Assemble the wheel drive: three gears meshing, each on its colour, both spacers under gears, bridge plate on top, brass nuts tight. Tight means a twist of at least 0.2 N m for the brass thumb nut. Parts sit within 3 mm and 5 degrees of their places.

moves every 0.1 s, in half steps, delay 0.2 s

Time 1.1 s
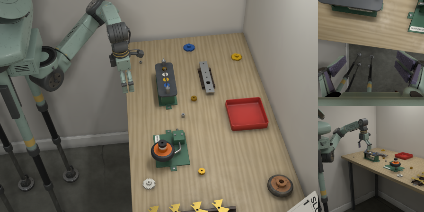C546 R452792566503600504522503403120e422761644

hold
B503499499
B512495498
B524489496
B536484495
B545480493
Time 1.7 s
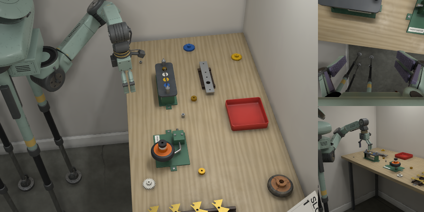C546 R454792565503600504522503402120e424761644

B552476492
B557474490
B558474490
B560473490
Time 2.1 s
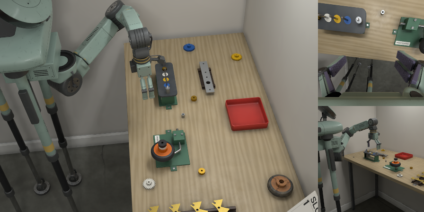C546 R475792555503600504520503402120e444761635

B556475491
B552477492
B544480493
B532485495
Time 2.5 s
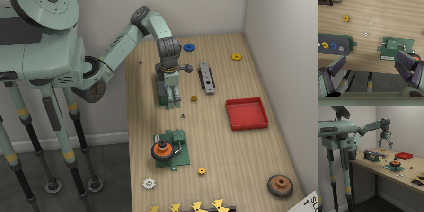C546 R500792542503600504517503402120e471761623

B521490496
B510496498
hold
hold
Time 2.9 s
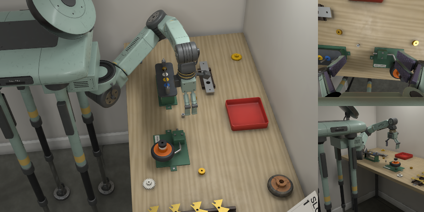C546 R513792535503600504516503401120e488761615

hold
hold
hold
hold
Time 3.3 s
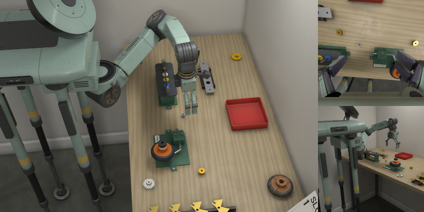C546 R513792535503600504516503401120e488761615

B500499503
B501495514
B502489532
B504483548
B504480558
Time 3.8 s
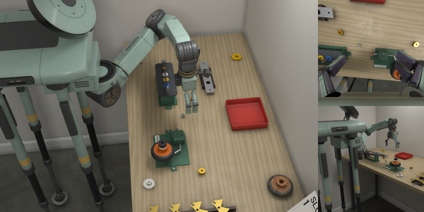C546 R514792538503600504518503402120e487761616

B504480560
B504482555
B503486540
B502492524
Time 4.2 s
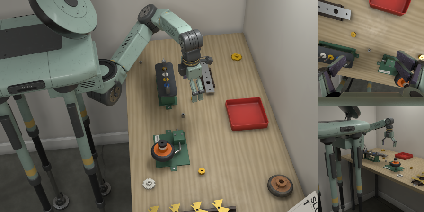C546 R517792554502600504534503406120e479761626

hold
hold
hold
hold
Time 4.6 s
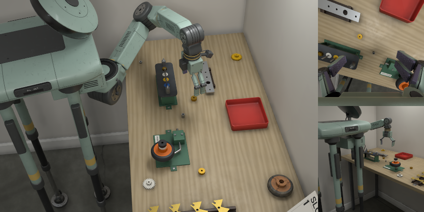C546 R518792560502600504540503408120e474761631

hold
hold
R500488500
R498476499500502500500
R494480495500512500500
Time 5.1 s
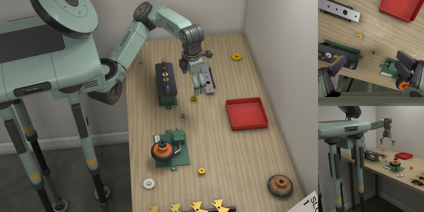C546 R518792560502600504540503408120e474761631

R489492490499524502460
R485518489498532504460
R484538488496536503460e504524511
R482550487497538501460e492514512
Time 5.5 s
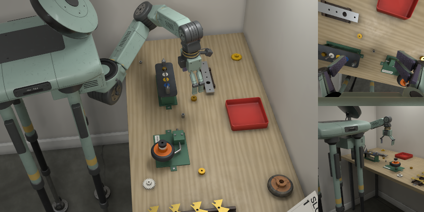C546 R517789559502600504532503405118e475760630

R480552486497538501460
R480560486497538501460
R482568487496536503460e503532512
R484584488499532502460e494520513
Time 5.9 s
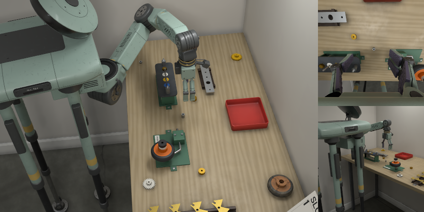C546 R513798556501600502505502400087e475765632

R486590491499526502460e498530514
R492576494497516501468
R496556498497508501500
R498532499
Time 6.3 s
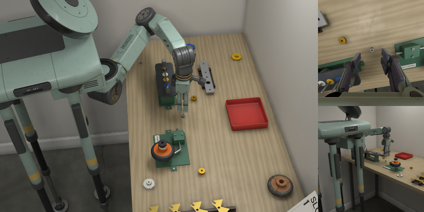C546 R509815553500600501481501402050e475771635

R500514500
R502504501
R500502500
hold
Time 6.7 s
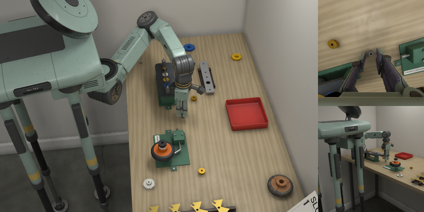C546 R509824553500600500477500403028e476776636

hold
R500506500
R500514500
R500522500
R500524500501500498500
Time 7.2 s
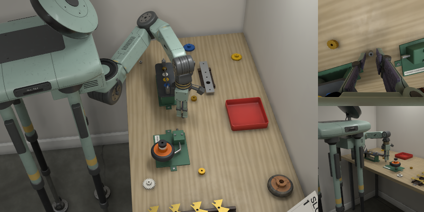C546 R509824553500600500478500403028e476776636

R500518500
R500512500
hold
hold
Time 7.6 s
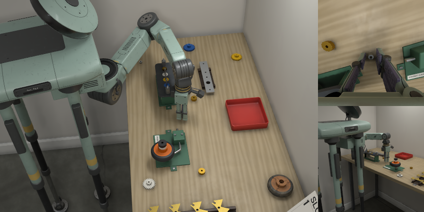C546 R509829553500600500478500403028e476778637

hold
R500500500500500500472
hold
hold
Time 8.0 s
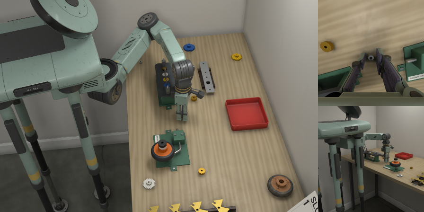C546 R509829553500600500478500403027e476778637

hold
hold
hold
hold
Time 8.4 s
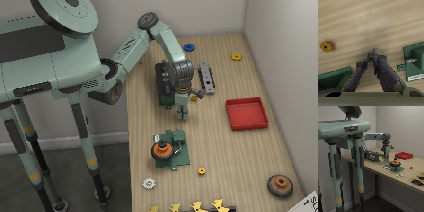C546 R509829553500600500478500403012e476778637

hold
R500488500
R499472502
R498446504500504500500
R497426507500508500500
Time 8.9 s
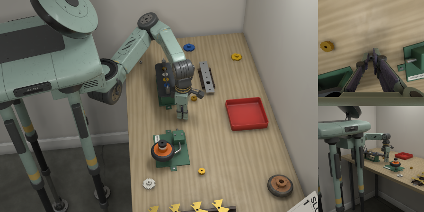C546 R509829553500600500478500403011e476778637

R490410515500520500500
R484406528501532503500e465456503
R478410543501550503500e455466512
R470420554502566501500e440474520
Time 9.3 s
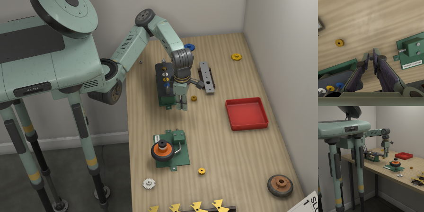C546 R508814555501600500471500404011e474772636

R466442563500576500500e428486526
R464462567502580501500e418490528
R464476567501582503500e411490524
R465486565501580503500e405488519
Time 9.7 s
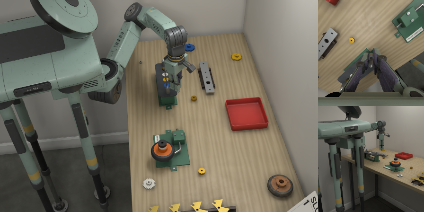C546 R503798564501600500438501422011e461767640

R469496556502568501500e414492514
R474508545502554501500e432502512
R484522528500536500500e458512509
R493530514500518500500e471508506
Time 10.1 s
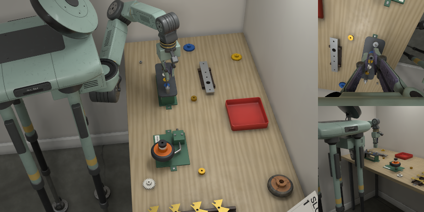C546 R495794579500600500404500473011e442765645

R497526505500508500500e474494499
R499512502e480486495
R500504500500500500500
hold
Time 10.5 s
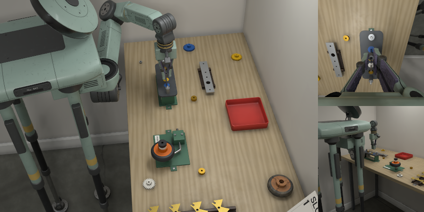C546 R493798583500600500400500490011e434766646

hold
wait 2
R501508498
R501514498
R500514500
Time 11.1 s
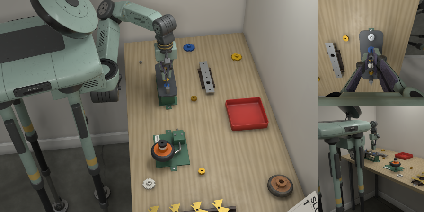C546 R492799583500600500400500491011e433765646

R500514500
R500518500
R500524500
R500530500
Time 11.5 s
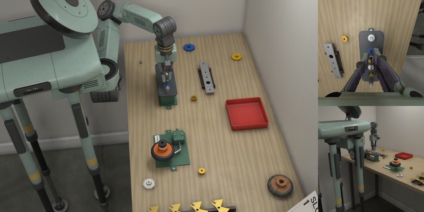C546 R493802583500600500400500491011e433766646

R500534500
R500528500
R498518499
R500508500
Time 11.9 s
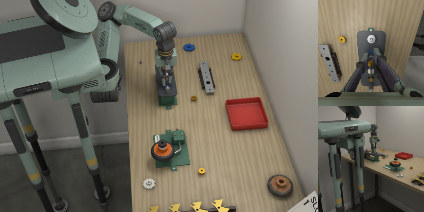C546 R493808583500600500400500491011e433769647

hold
hold
R500502500500500500510
hold
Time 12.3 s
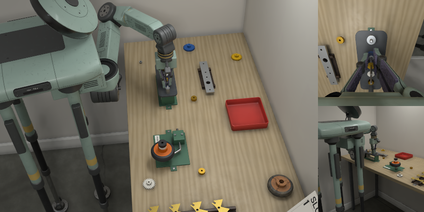C546 R492811583500600500400500490011e433770648

hold
hold
R500492500
R500480500
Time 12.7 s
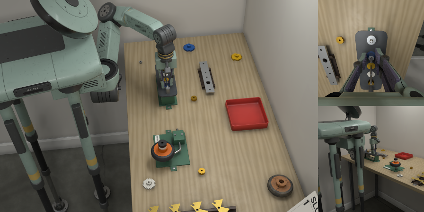C546 R492811583500600500400500490021e433770648

R499458502500500500506
R497434507
R489428519
R479438541e457484493
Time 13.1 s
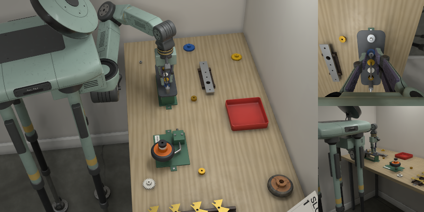C546 R492805583500600500400500491023e433769647

R466462562e416486491
R457490581e385492485
R452510592e376506481
R448518595e375506470
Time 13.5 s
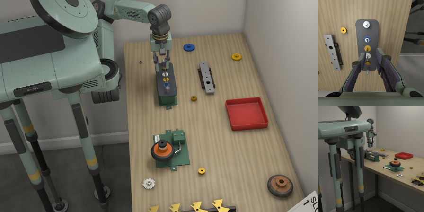C546 R488794591500600500400500490027e423765645

R447522597e385508463
R449520593e402506460
R449524598e410504455
R451526594e423502457
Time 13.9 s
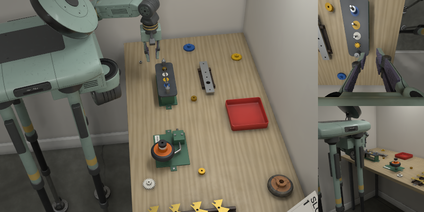C546 R476798613500600499400500491027e397766640

R454536589e435498456
R456554583e447516468
R464572567e462540486
R474586550e471546495
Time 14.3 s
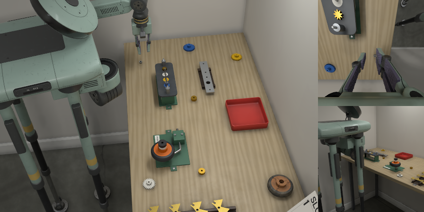C546 R466804633500600499400500490027e380768631

R486582529e478518490
R494568513e484502488
R497546505e493498492
R500526500e498504499
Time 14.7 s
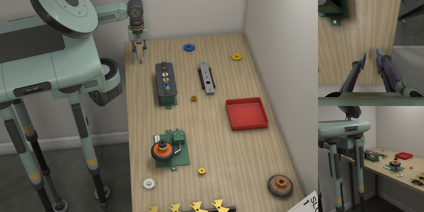C546 R461821642500600499400500490027e373775628

R502510501
hold
R500500500
hold
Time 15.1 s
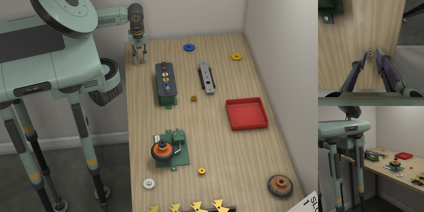C546 R461826642500600500400500490027e372775627

hold
R502510501
R502520501
R503522499
R503516499
R500508500
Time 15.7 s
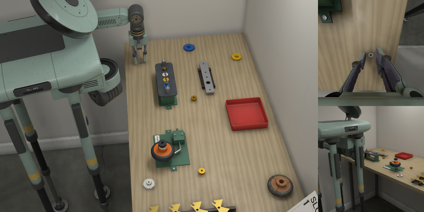C546 R461828642500600500400500490027e372776628

hold
hold
R500500500500498500472
hold
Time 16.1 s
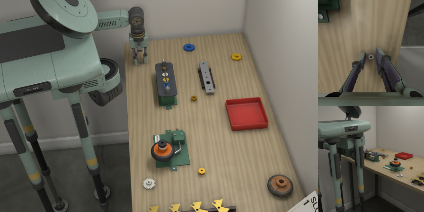C546 R461830642500600500400500490027e372777628

hold
hold
hold
hold
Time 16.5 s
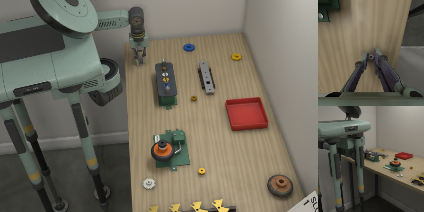C546 R461830642500600500401500490012e372777628

hold
hold
R500488500
R501470498
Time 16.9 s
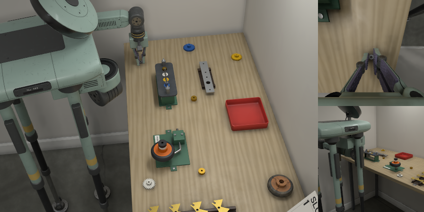C546 R461830642500600500401500490011e372777628

R503444493
R510422485
R519412469
R529414452
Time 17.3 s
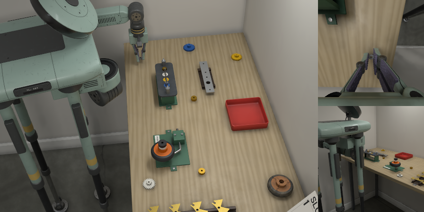C546 R461822641500600500401500490011e372774627

R540428435e541464515
R548440423e555478528
R553456417e565484535
R554464410e577492543
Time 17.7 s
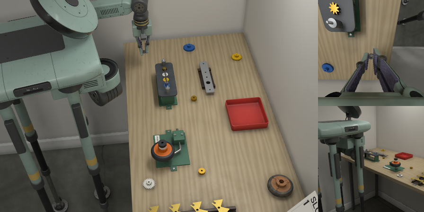C546 R468805630500600501401500490011e379765628

R555468407e591494545
R554468408e598490540
R555470411e609492536
R552474414e617500533
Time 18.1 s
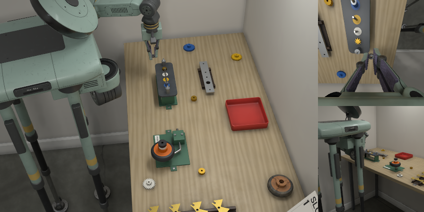C546 R480797611500600501401500490011e395762636

R544494426e595496519
R535514446e564492506
R520532467e538510509
R510540485e523524513
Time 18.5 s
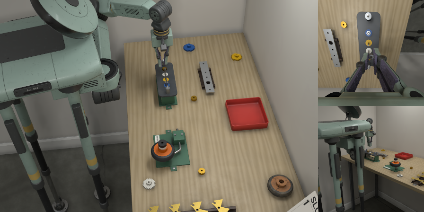C546 R489793596500600501401500490011e417760642

R503534495
R501516498
R500506500
hold
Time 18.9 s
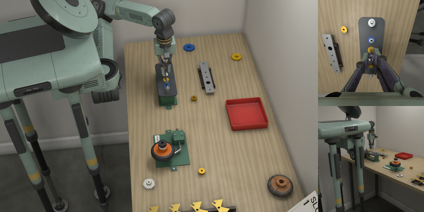C546 R492800592500600500401500490011e422763644

hold
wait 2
R499504502
R499510502
R502514501
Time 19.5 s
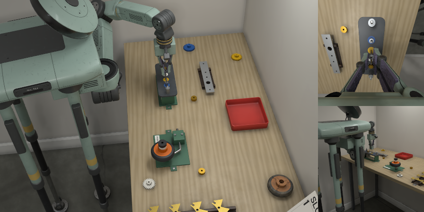C546 R492800592500600500401500490011e422763644

R502514501
R500518500
R500526500
R500534500
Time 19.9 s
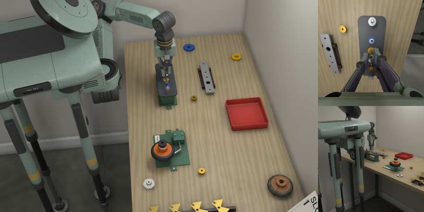C546 R492803592500600500401500490011e422764645

R500532500
R500526500
R499518502
R499508502
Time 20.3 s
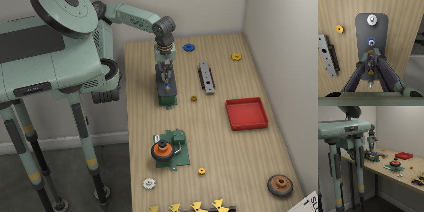C546 R492809592500600500401500490011e422767646

hold
hold
hold
R500500500502500501510
hold
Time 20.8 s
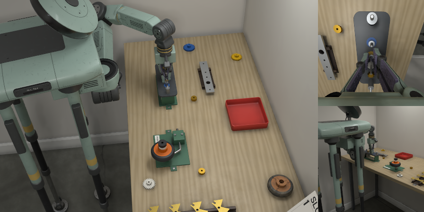C546 R492811592500600500401500490011e422768647

hold
R500500500
R500494500
R500482500
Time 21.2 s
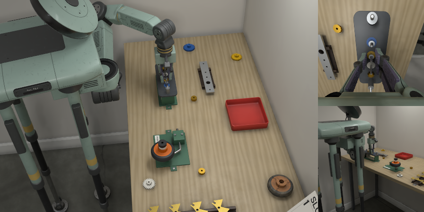C546 R492811592500600500401500490021e422768646

R500462496500500500537
R500442487500498500500
R496442467500492500500
R492456443500486500500e529462485
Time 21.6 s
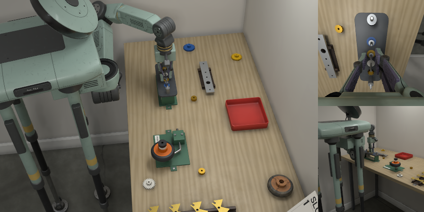C546 R492809592500600500401500490022e422766646

R488474419500480500500e545462484
R486488403499478502500e560464482
R485494396499476502500e583476484
R486496394498474499500e604488481
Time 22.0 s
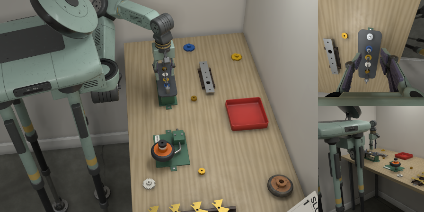C546 R490798580500600501402500480055e428758642

R487498392498474499500e615488473
R485498391498474499500e619486459
R485496391497474501500e619484446
R486496394497474501500e615484435
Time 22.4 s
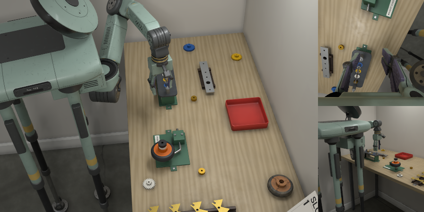C546 R487797561500600501406501465058e448753637

R486496389497474501500e613484421
R485498391498474499500e606486411
R486496394498474499500e600492401
R486496394498474499500e594498394
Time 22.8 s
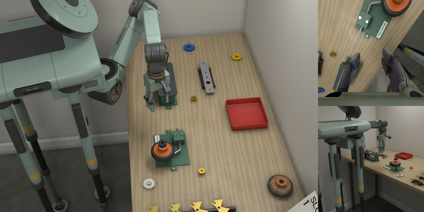C546 R484796535500600501416500446058e473748623

R486496389498474499500e588502385
R486498389497474501500e577508379
R485498391497474501500e570516376
R487502392498474499500e563526371
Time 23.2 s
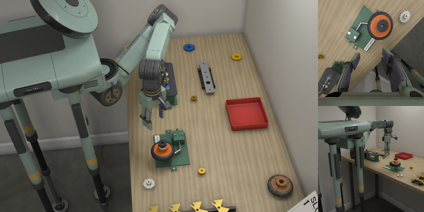C546 R481795513500600501428501431058e492747601

R486512394498476499500e555536369
R487528396498476499500e548552375
R487548405498478499500e537552389
R490568422500482500500e521542417
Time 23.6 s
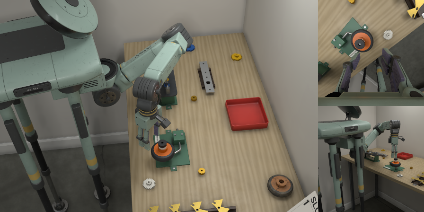C546 R478795490500600501442501419058e506751574

R493584439498486499500e524556436
R496594461498490499500e525564457
R500588478e519552478
R500568491498498499500e512532494
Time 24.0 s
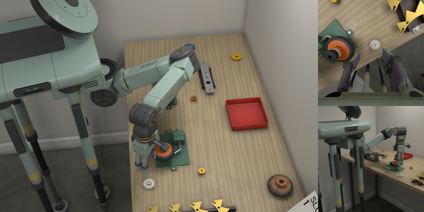C546 R475808473500600501454501411058e512762554

R499542497
R500524500
hold
R502502501
